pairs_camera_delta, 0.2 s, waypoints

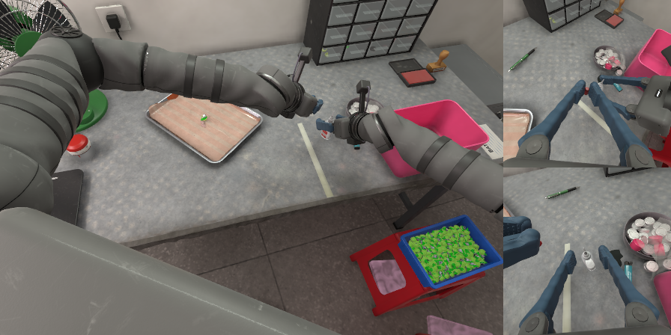R 231 -132 807, -18 -22 96, 97 -20 14, 47. L 167 -172 738, 53 -11 84, 72 57 -38, 8. Camera 664, 0 -55 -83

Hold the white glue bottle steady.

R: position x=+1 y=+13 z=+15 rotation rx=+3.3 ry=-6.5 rz=-8.0 | L: position x=+35 y=-3 z=+1 rotation rx=+0.1 ry=+0.0 rz=+0.0 grip=-8
